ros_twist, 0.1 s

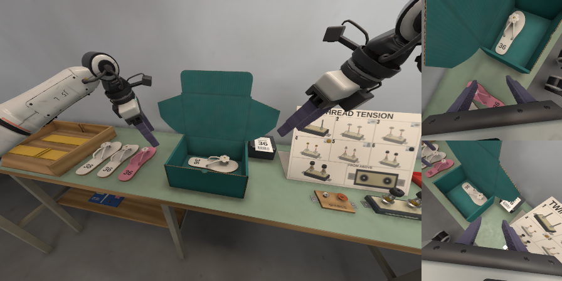R 517 -200 274, 41 24 -88, 51 -86 0, 60. L 601 259 178, 27 -16 -95, -85 -51 -16, 84. Base. Head 4 34. Camera 158 5 469, 82 5 -57, 6 -100 0

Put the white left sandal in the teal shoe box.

right_twist: {linear: {x: 0.000, y: 0.000, z: 0.000}, angular: {x: 0.00, y: 0.00, z: 0.00}}
right_gripper: {position: 0.060}
left_twist: {linear: {x: -0.045, y: 0.231, z: -0.041}, angular: {x: -0.15, y: 0.17, z: 1.03}}
left_gripper: {position: 0.084}
cmd_vel: {linear: {x: 0.000, y: 0.000}, angular: {z: 0.00}}
head: {pan: 0.00, tilt: 0.00}
